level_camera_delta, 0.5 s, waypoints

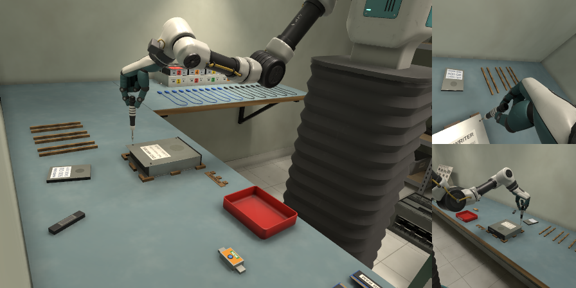R -208 256 839, -7 100 -3, -96 -6 26, 3, tips 18 34 124, 16 61 126, 6 43 66, -9 41 59, -20 38 55. Base. Camera 1226, 4 40 92, 100 -9 0

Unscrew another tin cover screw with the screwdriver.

R502499495501603499497t501513496i502488496m500500500r500500500l500501500 B500500500
